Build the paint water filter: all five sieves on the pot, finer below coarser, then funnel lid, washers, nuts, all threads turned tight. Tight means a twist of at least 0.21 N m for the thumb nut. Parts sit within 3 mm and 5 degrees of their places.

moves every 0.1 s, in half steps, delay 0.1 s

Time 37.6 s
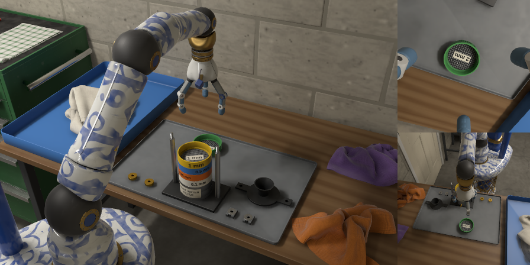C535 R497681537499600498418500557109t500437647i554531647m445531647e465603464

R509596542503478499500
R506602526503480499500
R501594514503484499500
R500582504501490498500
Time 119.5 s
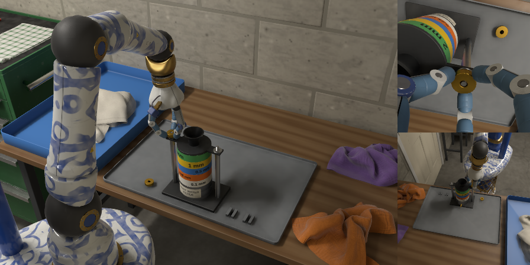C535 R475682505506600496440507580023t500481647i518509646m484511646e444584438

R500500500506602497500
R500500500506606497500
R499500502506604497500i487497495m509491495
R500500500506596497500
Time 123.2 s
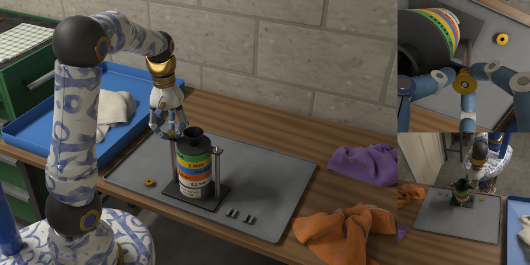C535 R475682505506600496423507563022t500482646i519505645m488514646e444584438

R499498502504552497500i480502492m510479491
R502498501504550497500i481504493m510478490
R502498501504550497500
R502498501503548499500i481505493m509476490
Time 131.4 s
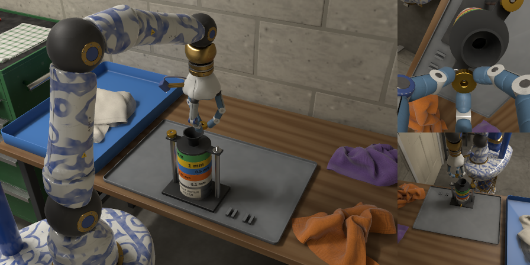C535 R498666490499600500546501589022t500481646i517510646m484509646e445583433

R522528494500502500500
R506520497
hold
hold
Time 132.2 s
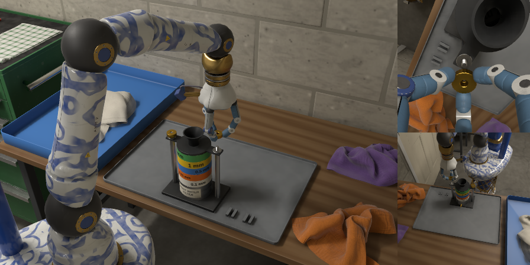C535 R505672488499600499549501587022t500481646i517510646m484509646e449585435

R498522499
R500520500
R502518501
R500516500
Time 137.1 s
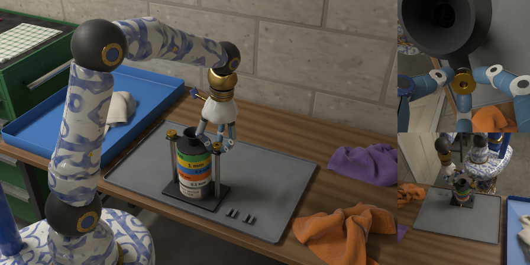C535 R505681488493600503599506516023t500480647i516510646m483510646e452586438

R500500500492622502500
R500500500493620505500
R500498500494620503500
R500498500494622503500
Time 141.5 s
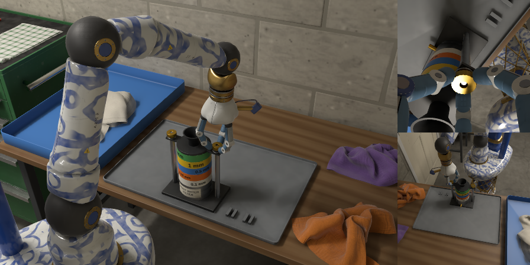C535 R505681488493600503454499411022t500481646i517510645m483509647e449586442

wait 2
Ri495497498
Rt500503499i497499499m504497498
R500500500500498500500t500501500i499500500m500501500
Rt500499500i501501500m499500500
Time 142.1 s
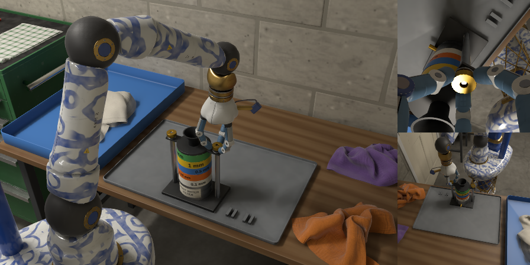C535 R505681488494600503454500411023t500480646i517510646m483509647e448586442

Rt500498500i502501500m499500500
R500498500500474500500t500498500i502501500m498501500
R500494500504428497500t500497500i502501500m498501500
R500492500506396497500
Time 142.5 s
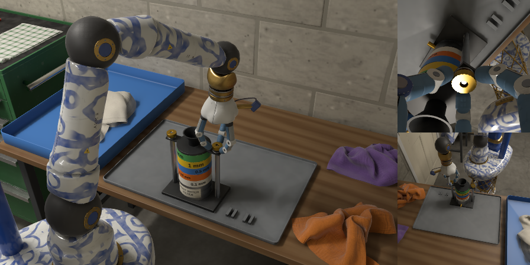C535 R505681488494600502467500405028t500478647i519512646m481510647e449586442

R501490498508382498500m498501500
R500492500508380498500m498501499
R500496500507380495500
R500498500507378495500
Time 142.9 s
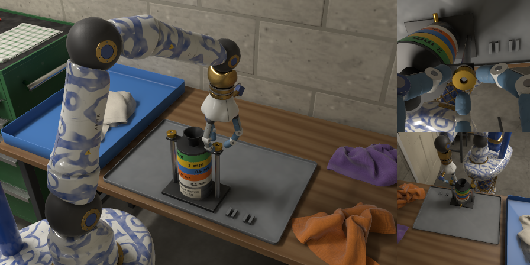C535 R505679488494600503551506414032t500476647i520512646m479511647e450586440

R500498500506380497500i501500500m500501500
R500502500508380498500
R500506500508382498500
R500508500506380497500t500499500
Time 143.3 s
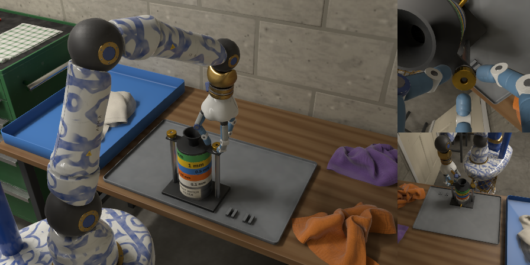C535 R505679488494600503599507485032t500476647i521512646m479512646e451586438

R500510500506380497500
R500508500506380497500t500505500i497498500m504498500
R501502498509380496500t500505500
R500500500506406497500t500505500m504497500
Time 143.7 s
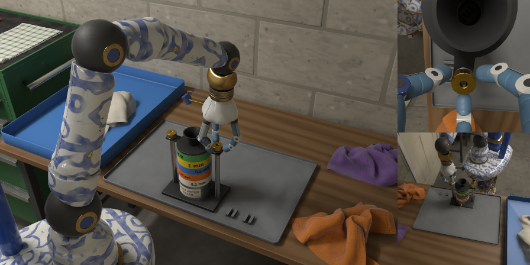C535 R505681488494600502574503567029t500478647i520512646m480512647e452586437

R500500500503454499500t500500499i497498501m504497500
R500500500499516502500t500499500i497498501m502499500
R500500500496572503500i496498500m500501500
R500500500494606503500t500503499i497499498m504498498
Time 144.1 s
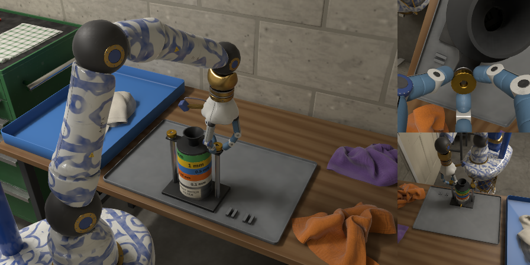C535 R505681488493600503561502579025t500479647i518510647m483510647e453586437

R500500500491620504500t500507498i493497496m508495496
R501500498491620504500t500510496i489495494m512492494
R500498500494620503500
R500498500494622503500i489495495
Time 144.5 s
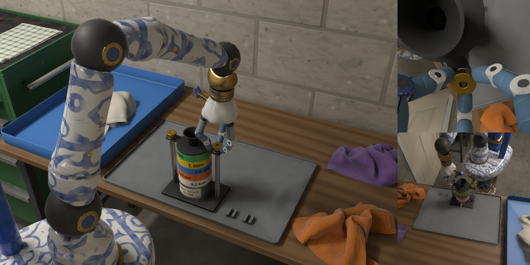C535 R505681488493600502600507505023t500480646i517509646m484511646e452586438

R500498500494620503500
R500498500492620502500
R500498500492622502500
R500498500493620505500
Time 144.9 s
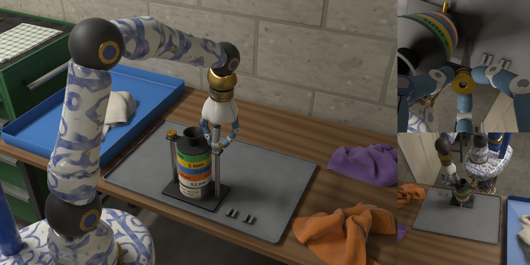C535 R505681488494600502566506425023t500480646i517508646m484511646e450586440

R498498499493620505500
R500500500494620503500
R500500500492620502500
R500498500494594503500t500504498i495498498m506496497
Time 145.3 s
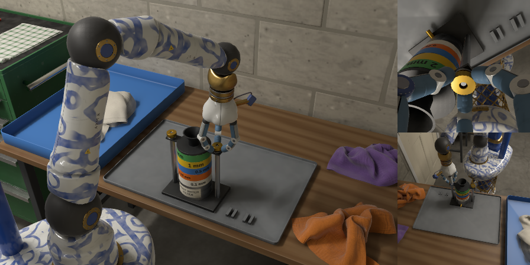C535 R505681488494600503484502401023t500480646i517508646m484511647e449586441

R499498502496548503500t500499500i500499500m500499500
R500496500500486500500i501500500m499500500
R500494500504428497500t500498500i501501500m498500500
R500492500506392497500t500498500i501501500m498501500
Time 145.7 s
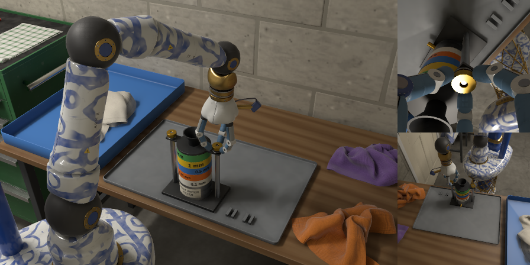C535 R505681488494600502467500406026t500479646i518509646m482512647e449586442

R500490500509382496500t500497500i502501500m498501500
R500492500509382496500t500498500
R500496500506380497500i501501500m498501500
R500498500506378497500
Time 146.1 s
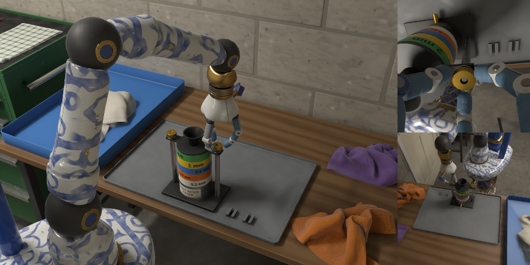C535 R505679488494600503550505413030t500476646i520510646m480513647e449586440

R500500500508378498500i501502500m499500499
R501502498508380498500t500499500
R500506500506380497500
R500508500507382495500
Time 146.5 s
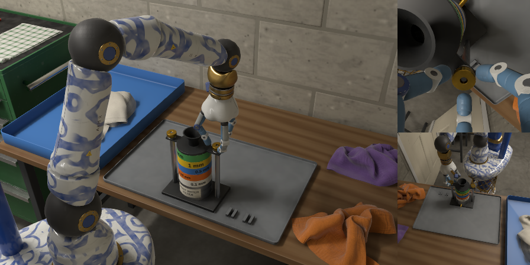C535 R505679488494600503599507485032t500476646i521512647m479513646e451586438

R500508500509380496500
R501506498506378497500t500504500i496498500m503497500
R500504500506380497500
R500500500505408498500t500504500i496498500m503498500
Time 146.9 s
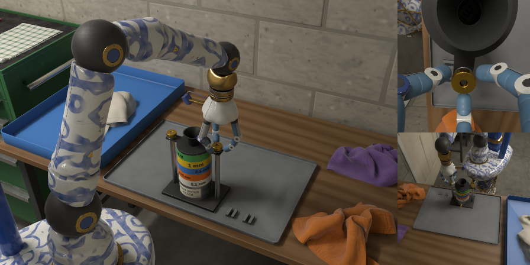C535 R505681488494600502574503568029t500477646i520511647m480511646e452586437

R498500499503454499500t500504500i496498500m504498500
R500500500500514500500t500499500i500499500m504498500
R500500500496572503500t500501499i498498499m501499499
R500500500494608503500t500505498i494496497m505497497
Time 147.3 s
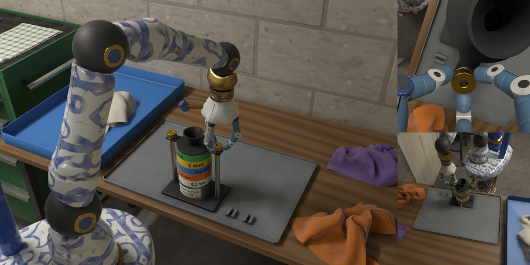C535 R505681488494600503561501579025t500478647i518510647m483510647e453586437

R500500500491618504500t500508497i489494495m509495495
R500500500491620504500t500509497i488494495m510494495
R500500500494622503500
R500498500494620503500
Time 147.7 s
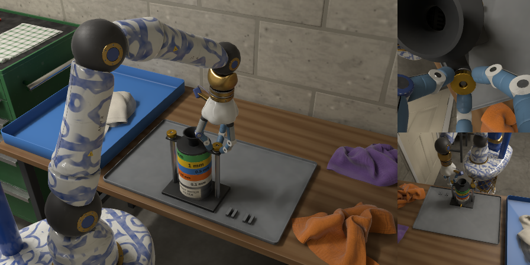C535 R505681488493600502600507504022t500480646i516509646m484510646e452586438

R498498499494618503500i490495495
R500500500491622504500
R500498500491622504500
R500500500494620503500
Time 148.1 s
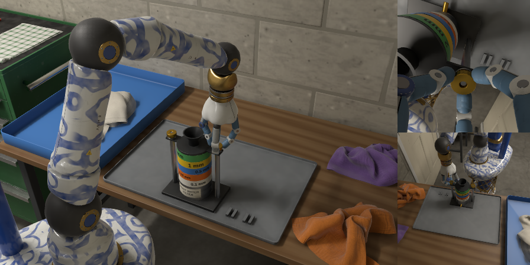C535 R505681488493600502566506425022t500480646i516509646m484510646e451586440

R500500500494618503500
R500498500493622505500
R499500502491620504500
R500500500494594503500
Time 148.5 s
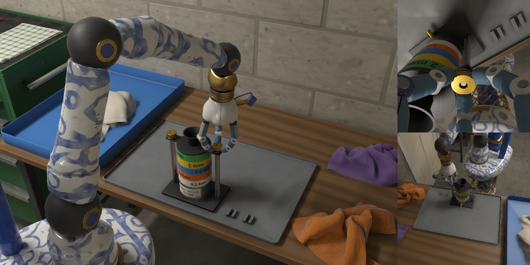C535 R505681488493600503483502401022t500481646i516509646m483511646e449586441

R500498500497546501500
Rm510492495
hold
hold
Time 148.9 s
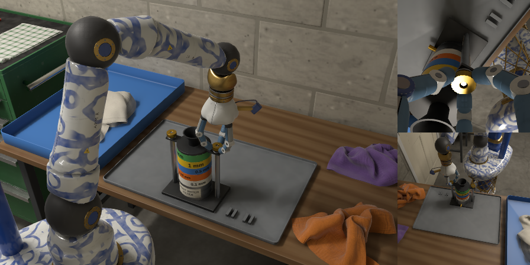C535 R505681488494600503454500411022t500481646i516509646m483510646e449586442

R500500500t500504498i495497498m505496497
R500500500500498500500t500501500i500499500m500501500
Rt500499500i501500500m499501500
R500498500500492500500t500498500i501501500m499501500
R500496500503452499500t500498500i502501500m498501500
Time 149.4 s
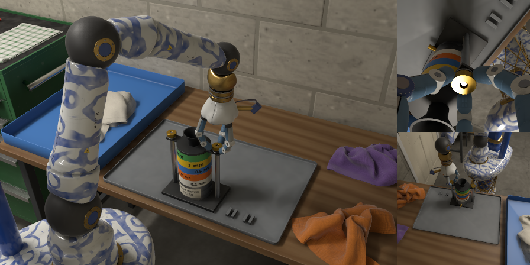C535 R505681488494600503455500411025t500480647i518510646m482512647e449586442

R500494500505408498500t500497500i502501500
R500490500506386497500
R500490500507382495500m499500500
R500494500509380496500t500499500i501501500m499500500
